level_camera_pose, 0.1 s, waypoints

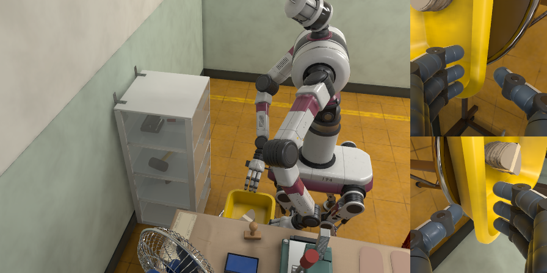R 204 1346 1250, -29 60 -74, -14 -79 -59, 33, tips 0 -27 145, 23 24 147, 0 24 147, -23 24 146. L 274 1337 965, -51 83 20, 81 55 -20, 31, tips 0 26 145, 23 -24 147, 0 -23 147, -23 -24 146. Camera 1882, -1 63 78, 100 2 0
R551837562471560426486421441033t500500500i500500500m500500500r500500500 L569834491449583520581555480031t500500500i500500500m500500500r500500500

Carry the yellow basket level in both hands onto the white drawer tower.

R550839559470560426486420441024t500504500i500495500m500495500r500495500 L566839492449583520581555480021t500495500i500505500m500506500r500505500
